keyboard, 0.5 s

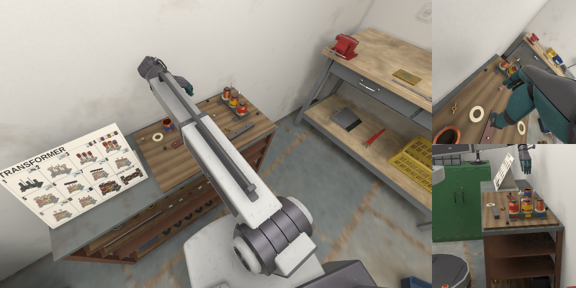R -175 614 717, 1 100 0, 79 -1 61, 70, tips 15 5 122, 21 90 123, 4 90 123, -12 90 120, -28 90 104. Base. Camera 837, 0 82 57, 100 0 0

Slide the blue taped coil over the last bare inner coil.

> a82 f64 s36
